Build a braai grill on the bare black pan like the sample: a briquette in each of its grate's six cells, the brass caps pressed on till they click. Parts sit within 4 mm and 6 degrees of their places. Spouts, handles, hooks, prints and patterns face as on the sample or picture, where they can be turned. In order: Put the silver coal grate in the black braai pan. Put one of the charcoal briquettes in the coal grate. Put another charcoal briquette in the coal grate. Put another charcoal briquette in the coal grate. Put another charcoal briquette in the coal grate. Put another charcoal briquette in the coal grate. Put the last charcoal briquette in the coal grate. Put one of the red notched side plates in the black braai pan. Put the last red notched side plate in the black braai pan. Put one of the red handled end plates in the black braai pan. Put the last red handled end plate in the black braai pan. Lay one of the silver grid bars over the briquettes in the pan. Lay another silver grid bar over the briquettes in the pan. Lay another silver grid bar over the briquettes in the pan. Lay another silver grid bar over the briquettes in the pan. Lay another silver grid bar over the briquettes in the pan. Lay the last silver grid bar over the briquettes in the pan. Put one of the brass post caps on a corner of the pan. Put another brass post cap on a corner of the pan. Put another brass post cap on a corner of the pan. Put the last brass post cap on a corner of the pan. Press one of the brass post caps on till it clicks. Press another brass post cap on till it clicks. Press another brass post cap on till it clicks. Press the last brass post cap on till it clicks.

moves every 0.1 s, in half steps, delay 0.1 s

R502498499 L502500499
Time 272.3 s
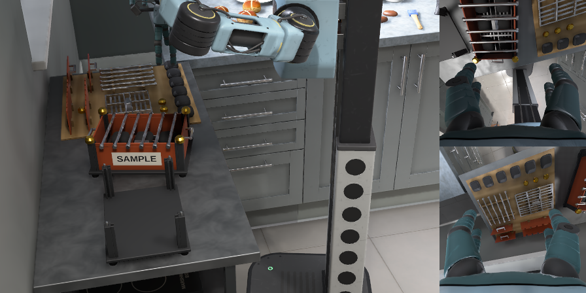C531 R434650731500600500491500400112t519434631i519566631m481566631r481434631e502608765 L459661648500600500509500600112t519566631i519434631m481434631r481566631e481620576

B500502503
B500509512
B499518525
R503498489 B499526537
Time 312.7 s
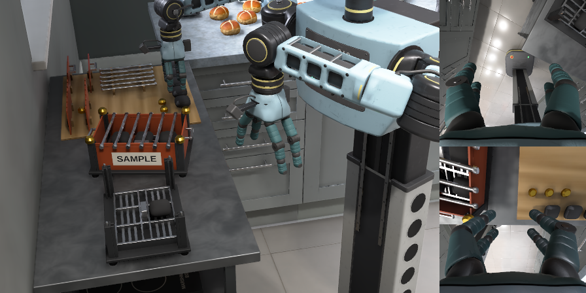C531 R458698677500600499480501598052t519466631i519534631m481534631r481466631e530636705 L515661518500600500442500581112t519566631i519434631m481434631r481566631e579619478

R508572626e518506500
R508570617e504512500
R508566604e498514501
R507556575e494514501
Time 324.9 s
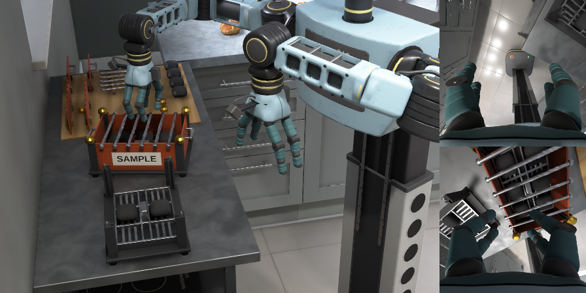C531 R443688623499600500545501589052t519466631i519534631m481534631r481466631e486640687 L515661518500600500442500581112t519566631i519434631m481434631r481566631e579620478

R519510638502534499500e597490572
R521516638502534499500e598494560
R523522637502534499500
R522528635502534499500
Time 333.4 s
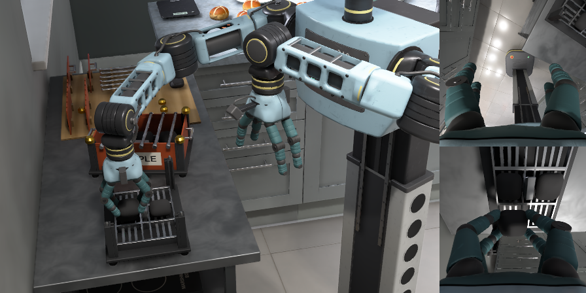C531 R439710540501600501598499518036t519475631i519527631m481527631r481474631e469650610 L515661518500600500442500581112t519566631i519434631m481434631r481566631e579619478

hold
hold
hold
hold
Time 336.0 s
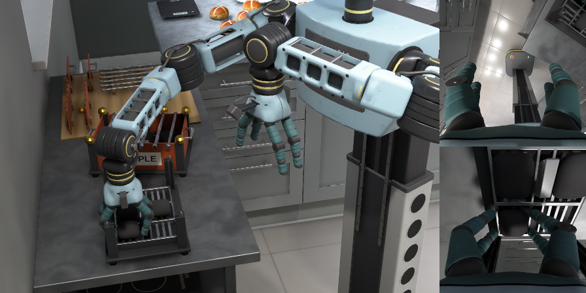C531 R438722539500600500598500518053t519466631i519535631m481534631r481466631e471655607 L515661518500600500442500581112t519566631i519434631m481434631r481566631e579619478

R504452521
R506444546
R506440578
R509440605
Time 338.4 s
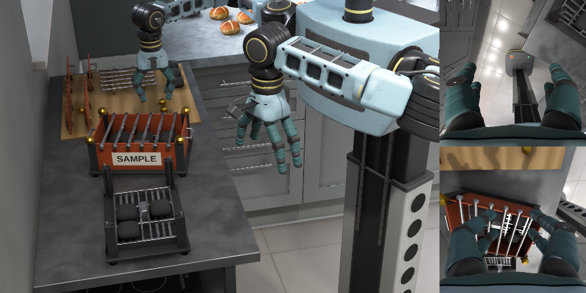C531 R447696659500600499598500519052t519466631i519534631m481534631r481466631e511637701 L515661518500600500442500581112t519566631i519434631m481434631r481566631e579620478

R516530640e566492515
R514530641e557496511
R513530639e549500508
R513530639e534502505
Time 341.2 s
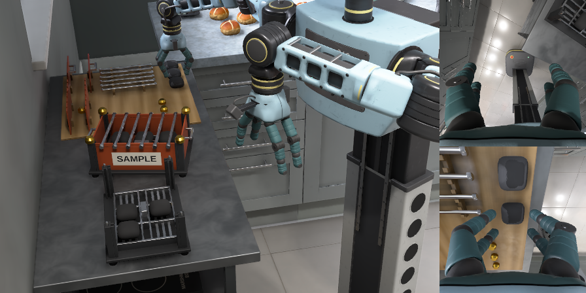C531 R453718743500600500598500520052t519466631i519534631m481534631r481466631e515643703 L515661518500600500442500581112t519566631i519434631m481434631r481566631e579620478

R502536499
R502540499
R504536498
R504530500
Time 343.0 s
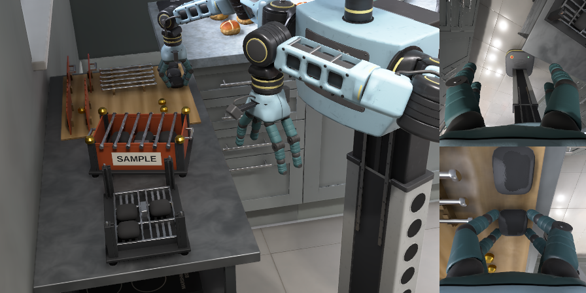C531 R453728743500600500598500519038t519474631i519528631m481527631r481474631e512646702 L515661518500600500442500581112t519566631i519434631m481434631r481566631e579620478

Rt500512497i500483495m500483495r500516495
R503490496r500515496
R504474494
R503460476
R505456448e542476512
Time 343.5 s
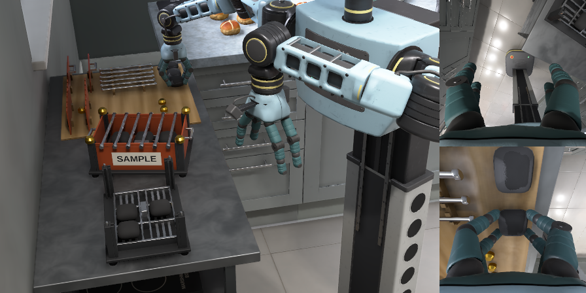C531 R453726742500600500598500519037t519474631i519527631m481527631r481474631e513645702 L515661518500600500442500581112t519566631i519434631m481434631r481566631e579620478

R506456419i500483495m500483495r500516495e554476513
R505454392t499513496i500480494m500481494r500519494e557474511
R504452377t499514496i500478493m500478493r500521493e551472508 Le498494501
R504452368t500515495i500477492m500477492r500522492e540474504
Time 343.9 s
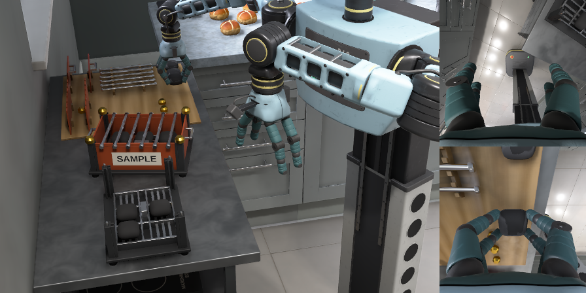C531 R453718729500600501598500519037t519474631i519527631m481527631r481474631e521641704 L515661518500600500442500581112t519566631i519434631m481434631r481566631e579620478

R505452365e532474501
R506452362497502499500r500521493e525480501
R506452362e513484500
R506454362e502486499
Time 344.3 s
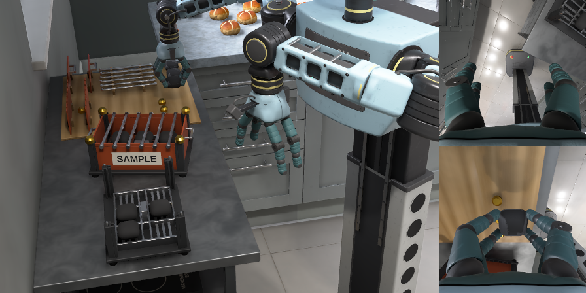C531 R454710704500600501598500519037t519474630i519527631m481527631r481475631e528636704 L515661518500600500442500581112t519566631i519434631m481434631r481566631e579619478

R507454364e493492499
R506454362e484496499
R506454362e472502498
R506454362
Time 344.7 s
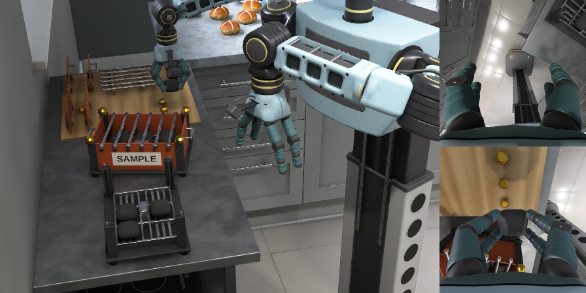C531 R454702681500600501598500519037t519475630i519527631m481527631r481475631e526634704 L515661518500600500442500581112t519566631i519434631m481434631r481566631e579619478

R506454362498500501500
R506454362
R506458362
R505462360
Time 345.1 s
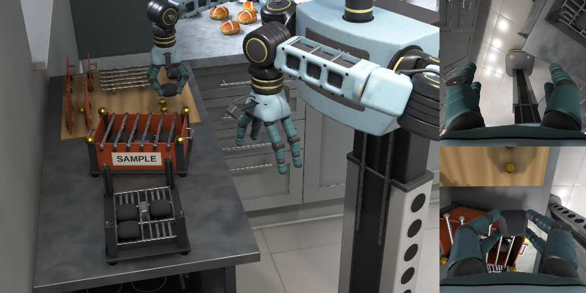C531 R455695659499600501598500519037t519475630i519527631m481526631r481475631e517635703 L515661518500600500442500581112t519566631i519434631m481434631r481566631e579619478

R506468358e402518471
R506472358497500499500e395522462
R506478358
R506484358
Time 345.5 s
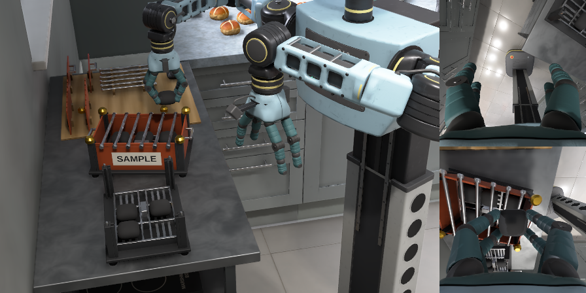C531 R455690636500600501598500519037t519475630i519527631m481526631r481475631e500638697 L515661518500600500442500581112t519566631i519434631m481434631r481566631e579619478

R508490357
R507496355
R507500355
R506506358
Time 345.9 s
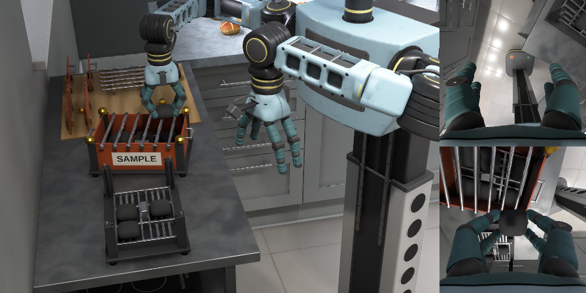C531 R456689615500600501598500519037t519475630i519527631m481526631r481475631e486640687 L515661518500600500442500581112t519566631i519434631m481434631r481566631e579619478

R506514358
R507520360e427518375
R507528360
R506534362498502501500
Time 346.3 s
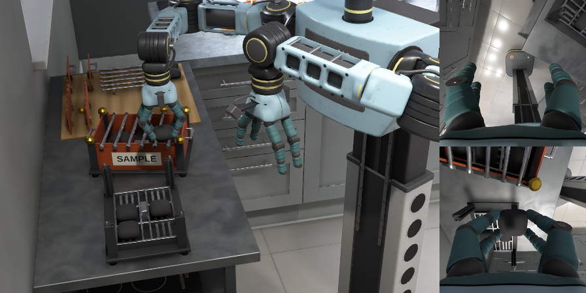C531 R456692588501600501598499519037t519475630i519527631m481526631r481475631e468644663 L515661518500600500442500581112t519566631i519434631m481434631r481566631e579619478

R505542365
R506548367
R507552368
R505554369t499514496
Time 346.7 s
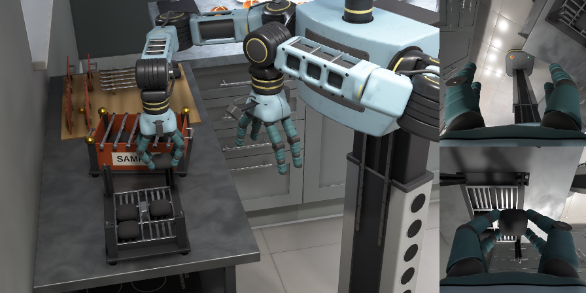C531 R457699569501600501598499518037t519475630i519527631m481526631r481475631e464647647 L515661518500600500442500581112t519566631i519434631m481434631r481566631e579619478

R503554375
R504552385
R503548409
R503544440
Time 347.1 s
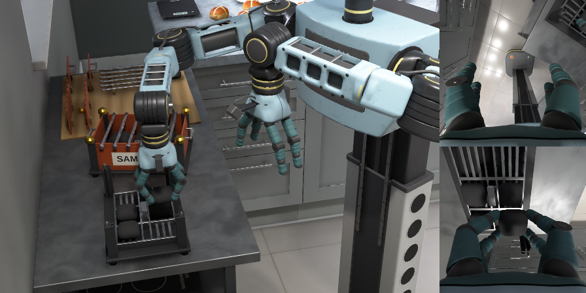C531 R458708546501600501598499518037t519474630i519527631m481527631r481475631e465652622 L515661518500600500442500581112t519566631i519434631m481434631r481566631e579619478

R500534469
hold
hold
hold
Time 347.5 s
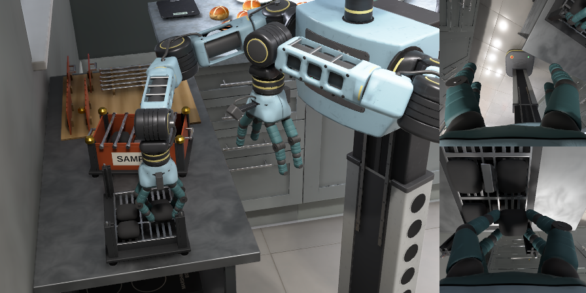C531 R458713542500600501598499518037t519474630i519527631m481527631r481475631e467654618 L515661518500600500442500581112t519566631i519434631m481434631r481566631e579619478

hold
hold
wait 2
R500500504
hold
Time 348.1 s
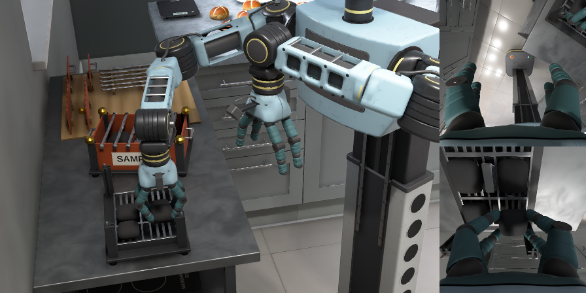C531 R457713542500600500598500518037t519474630i519527631m481527631r481475631e467654618 L515661518500600500442500581112t519566631i519434631m481434631r481566631e579619478

hold
R502498504
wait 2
R501510502
R501524502
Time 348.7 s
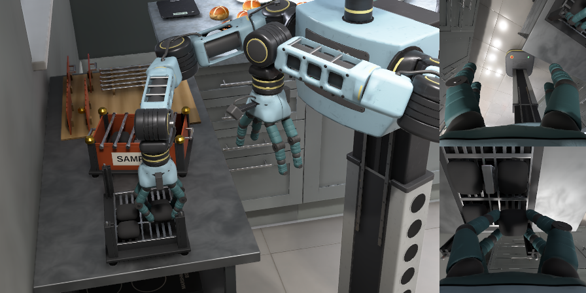C531 R457713542500600500598500518037t519474630i519527631m481527631r481475631e467654618 L515661518500600500442500581112t519566631i519434631m481434631r481566631e579619478

R503534501
R503536501
R503532501
R501528502
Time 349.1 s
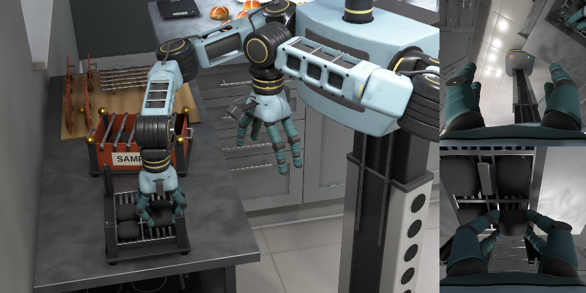C531 R457718542500600500598500518037t519474630i519527631m481527631r481475631e467657618 L515661518500600500442500581112t519566631i519434631m481434631r481566631e579619478

R501518502
hold
hold
hold
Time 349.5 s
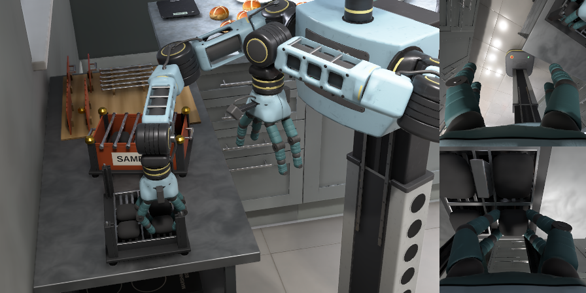C531 R457721542500600500598500518037t519474630i519527631m481527631r481475631e468657617 L515661518500600500442500581112t519566631i519434631m481434631r481566631e579619478

hold
Rt500507499i500488497m500488497r500511497
Rt500501500i500501500m500501500r500501500
Rt500498500i500502500m500502500r500498500
Rt500496500i500504500m500504500r500496500
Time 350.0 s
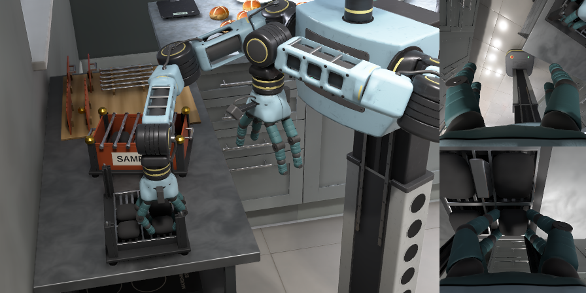C531 R457722542500600500598500518040t519473631i519529631m481529631r481473631e468658617 L515661518500600500442500581112t519566631i519434631m481434631r481566631e579619478

Rt500493500i500505500m500506500r500493500
Rt500493500i500506500m500506500r500493500
Rt500496500i500503500m500504500r500495500
Rm500501500
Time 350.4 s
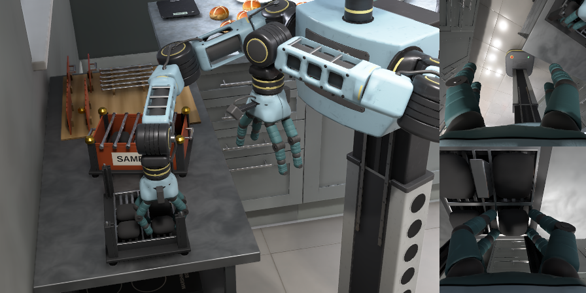C531 R457722542500600500598500518051t519466631i519534631m481534631r481467631e468658617 L515661518500600500442500581112t519566631i519434631m481434631r481566631e579619478

R503490501
R503472501
R501446502
R501420502
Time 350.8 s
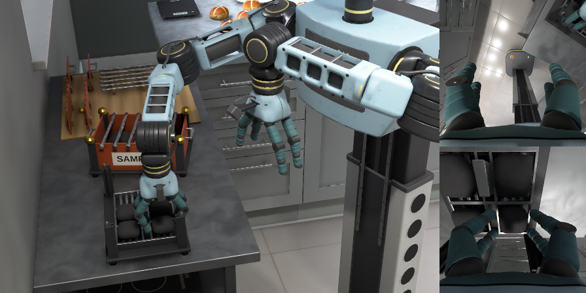C531 R457718542500600500598500518052t519466631i519534631m481534631r481466631e467656618 L515661518500600500442500581112t519566631i519434631m481434631r481566631e579619478

R502404504
R504400503
R504412503
R501430502
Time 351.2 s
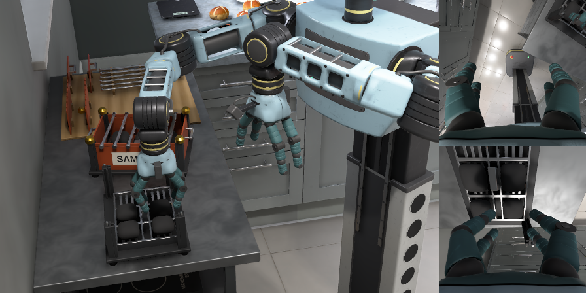C531 R457704542500600500598500518052t519466631i519534631m481534631r481466631e466651618 L515661518500600500442500581112t519566631i519434631m481434631r481566631e579619478

R501454502
R501476502
hold
R503496501
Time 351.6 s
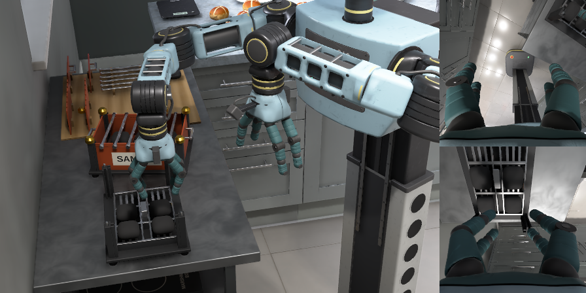C531 R457697542500600500598500518052t519466631i519534631m481534631r481466631e466647618 L515661518500600500442500581112t519566631i519434631m481434631r481566631e579619478

hold
hold
B500499500
B496493500
B489481500
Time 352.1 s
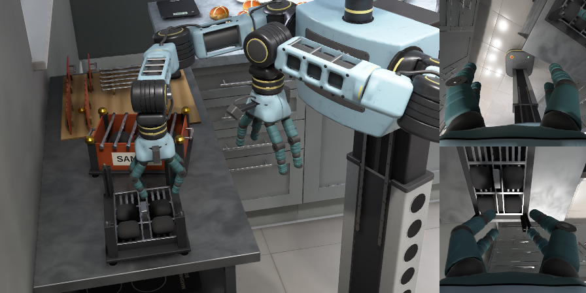C531 R457696542500600500598500518052t519466631i519534631m481534631r481466631e466647618 L515661518500600500442500581112t519566631i519434631m481434631r481566631e579619478

B482468500
B477458501
B473452501
B472450500
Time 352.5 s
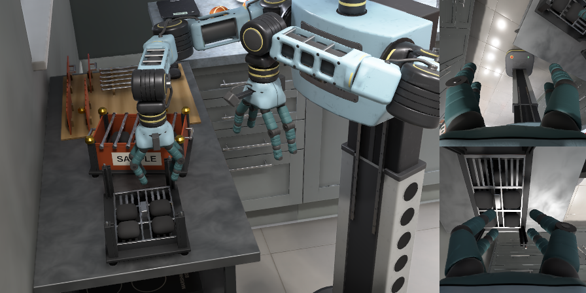C531 R455696562500600500598500518052t519466631i519534631m481534631r481466631e463647639 L513661539500600500442500581112t519566631i519434631m481434631r481566631e577619499

B473452500
B477458501
B482468501
B489481500
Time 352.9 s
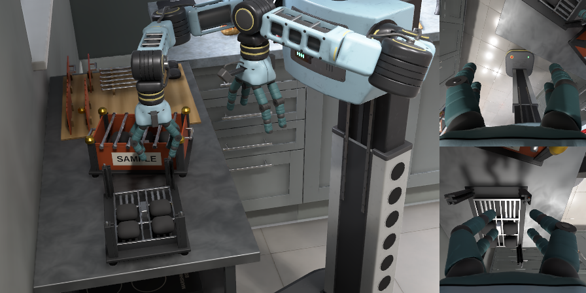C531 R453696582500600500598500518052t519466631i519534631m481534631r481466631e461647655 L511661558500600500441500581112t519566631i519434631m481434631r481566631e575619516

hold
hold
R504500512 B500500500
R502498544
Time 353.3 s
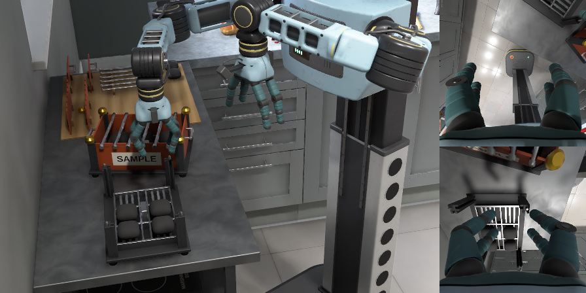C531 R453697584500600501598500518052t519466631i519534631m481534631r481466631e461647661 L511662560500600501441500581112t519566631i519434631m481434631r481566631e575619521

R501496589
R499496617
R499498631
R501500634
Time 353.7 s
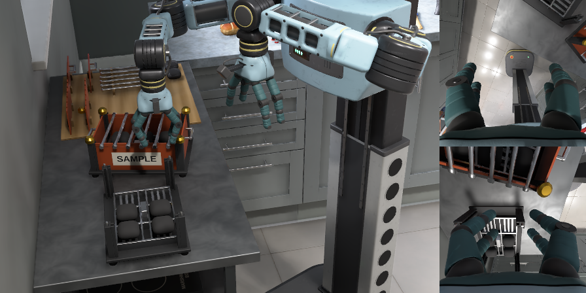C531 R452696601500600499598501518052t519466631i519534631m481534631r481466631e458648677 L511661562500600500441500581112t519566631i519434631m481434631r481566631e575619521

R502500636
R501500639
R501498643
R502500645
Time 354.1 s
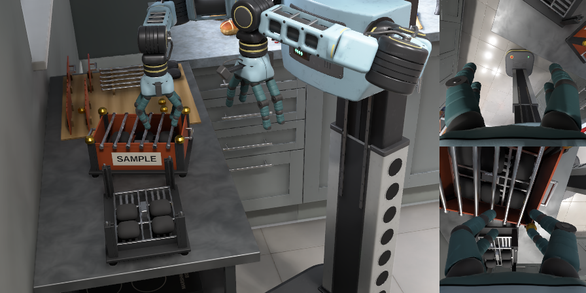C531 R452696624500600499598501518052t519466631i519534631m481534631r481466631e461647700 L511661561500600500441500581112t519566631i519434631m481434631r481566631e575619521

R501498643
R502498640
R502500640
R502500640
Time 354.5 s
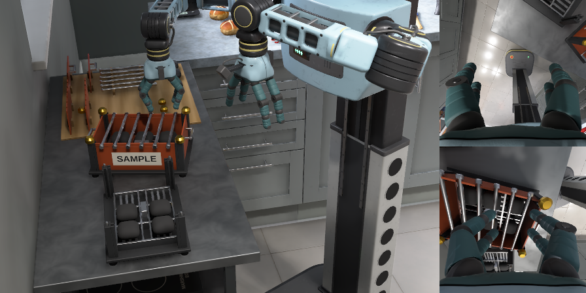C531 R452696644500600499598500518052t519466631i519534631m481534631r481466631e469645716 L511661562500600500441500581112t519566631i519434631m481434631r481566631e575619521

R502502640
R502504640
R502510640
R502514640e609474563
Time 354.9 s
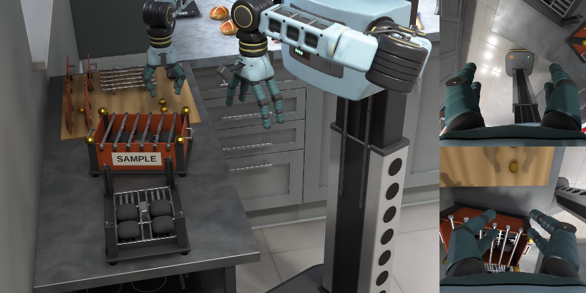C531 R452698671500600499598500518052t519466631i519534631m481534631r481466631e490637737 L511661562500600500441500581112t519566631i519434631m481434631r481566631e575619521

R501516639e603474548
R503520638e597476536
R502524636e591476528
R502526636e582482521
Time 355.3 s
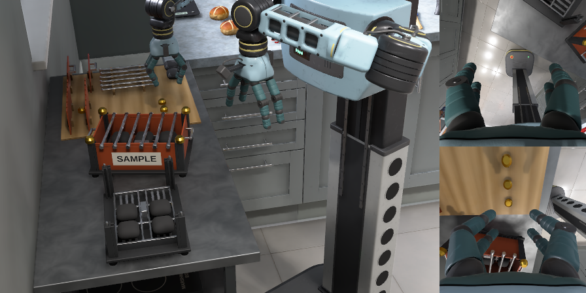C531 R451700691500600499598500518052t519466631i519534631m481534631r481466631e503634744 L511661562500600500441500581112t519566631i519434631m481434631r481566631e575619521

R502526636e573486515
R503526638e561490509
R503528638e550492506
R502528636503498501500e540496504
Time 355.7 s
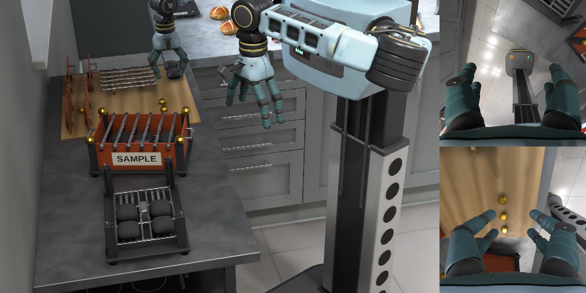C531 R451705714500600499598500518052t519466631i519534631m481534631r481466631e516631747 L511661562500600500441500581112t519566631i519434631m481434631r481566631e575619521

R504528635e528498502
R502526636e523502502
R502526636e512504501
R503526633e505512502
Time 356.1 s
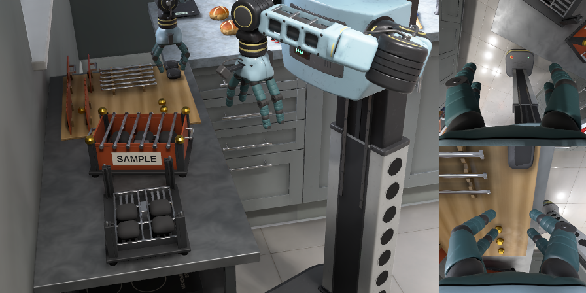C531 R451710736500600499598500519052t519466631i519534631m481534631r481466631e523631747 L511661562500600500441500581112t519566631i519434631m481434631r481566631e575619521

R501526625
R503526611
R502526582
R501526551
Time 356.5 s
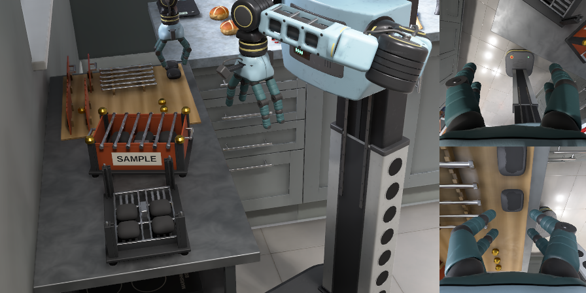C531 R451716759500600499598500519052t519466631i519534631m481534631r481466631e522634747 L511661562500600500441500581112t519566631i519434631m481434631r481566631e575619521

R501518524
hold
hold
hold
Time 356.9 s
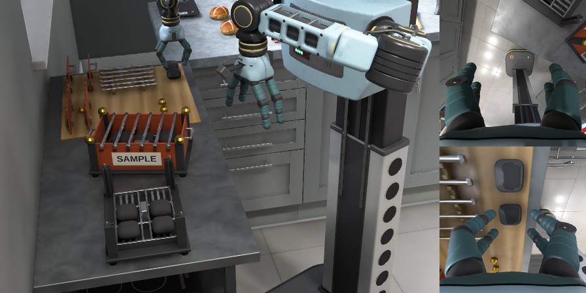C531 R451718762500600500598500519052t519466631i519534631m481534631r481466631e521634747 L511661561500600500441500581112t519566631i519434631m481434631r481566631e575619521

hold
hold
hold
R503498496
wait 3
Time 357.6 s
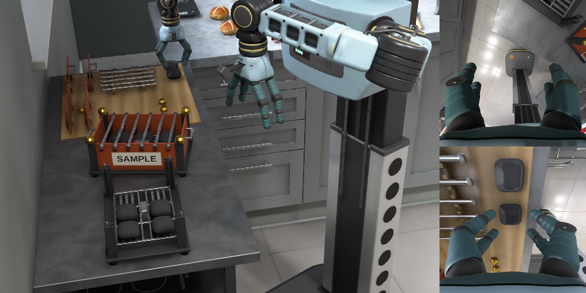C531 R451718761500600500598500519052t519466631i519534631m481534631r481466631e521634747 L511661562500600500441500581112t519566631i519434631m481434631r481566631e575619521

hold
R498510496
R495522494
R495534494
R496540497
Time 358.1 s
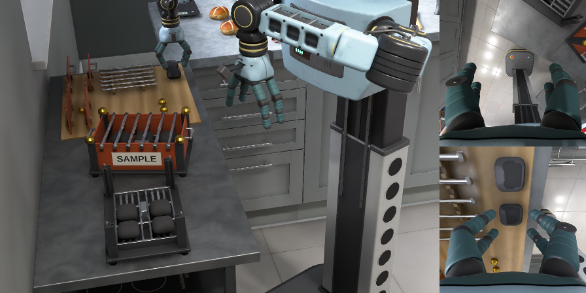C531 R450720761500600500598500519052t519466631i519534631m481534631r481466631e520635747 L511661562500600500441500581112t519566631i519434631m481434631r481566631e575619521

R500540500500500500500e484518499
R503534501
hold
R504508500
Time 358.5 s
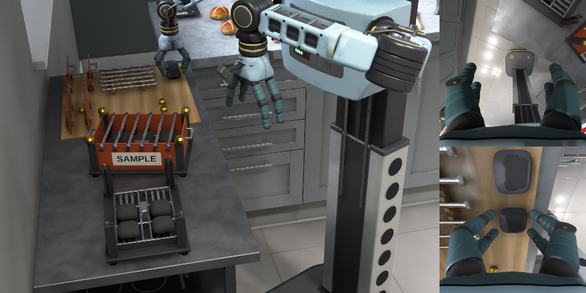C531 R450727761500600500598500519052t519466631i519534631m481534631r481466631e517637747 L511661562500600500441500581112t519566631i519434631m481434631r481566631e575619521

R504502498
hold
hold
hold
